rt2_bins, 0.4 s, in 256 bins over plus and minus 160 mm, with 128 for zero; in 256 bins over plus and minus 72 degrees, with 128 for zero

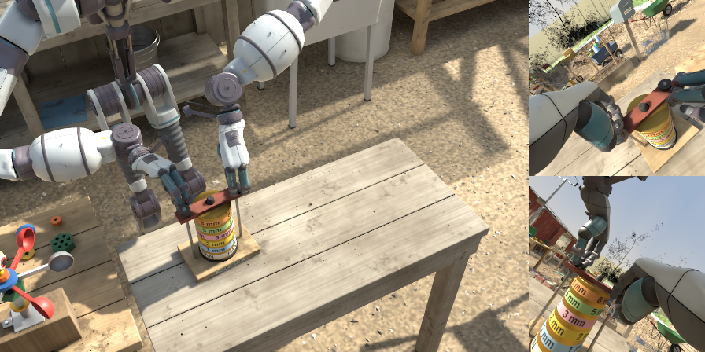R 576 -125 980, 74 4 -67, 67 3 74, 10, tips 22 42 154, 33 73 154, 9 72 154. L 628 15 1015, 1 -1 -100, -97 26 -1, 19, tips 29 -39 152, 34 -81 155, 7 -75 154. Base. Camera 1568 -449 2088, -61 36 -71, 55 83 -5

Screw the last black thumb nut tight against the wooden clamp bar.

0 128 128 128 128 128 128 230 128 128 128 128 128 128 128 128 128 128 128 130 128 129 133 208 131 138 130 129 121 129 128 124 129 128 128 128
